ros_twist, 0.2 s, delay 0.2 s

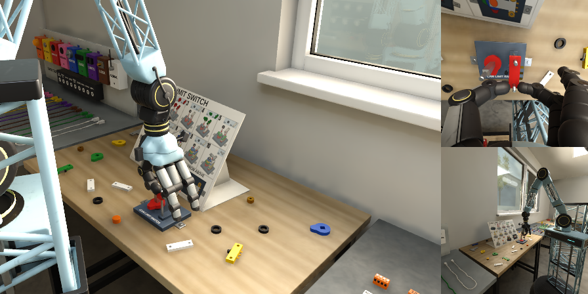R 225 -375 89, -4 -2 -100, -92 -39 5, 13, tips 0 -20 158, 30 94 176, 0 16 160, -30 95 176. Camera -610 -166 636, 83 -37 -43, -39 -92 3

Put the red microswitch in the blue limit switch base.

twist: {linear: {x: 0.001, y: -0.001, z: -0.095}, angular: {x: 0.00, y: 0.00, z: 0.00}}
gripper: {position: 0.000}
thumb: {thumb_x: 0.000, thumb_y: 0.000, thumb_z: 0.000}
index: {index_x: 0.000, index_y: 0.000, index_z: 0.000}
middle: {middle_x: 0.000, middle_y: 0.000, middle_z: 0.000}
ring: {ring_x: 0.000, ring_y: 0.000, ring_z: 0.000}
